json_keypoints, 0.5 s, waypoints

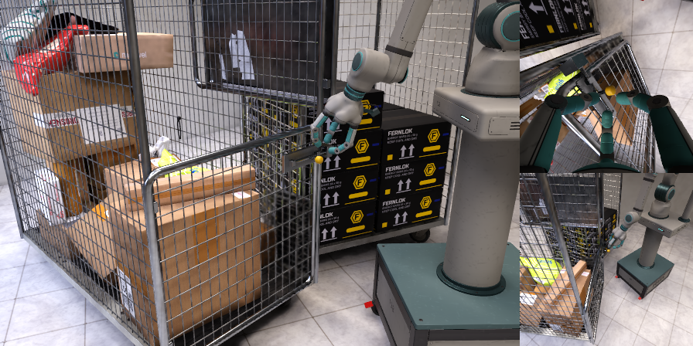R 472 -88 739, 34 -33 -88, 29 93 -23, 33, tips 0 -24 177, 23 17 177, -22 14 177. Camera 666 1256 1138, 1 -94 -35, -100 -1 -2
{"arm": {"points": [431.3, -49.0, 844.7, 464.7, -112.8, 745.2, 480.2, -63.3, 732.9], "thumb": [0.0, -24.3, 176.6], "index": [23.5, 17.1, 176.8], "middle": [-21.6, 14.5, 177.1]}}

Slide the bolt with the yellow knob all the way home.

{"arm": {"points": [423.3, -42.3, 856.6, 451.8, -118.7, 759.9, 475.1, -44.6, 741.3], "thumb": [0.0, -41.3, 178.6], "index": [35.7, 20.7, 178.6], "middle": [-35.8, 21.1, 178.4]}}
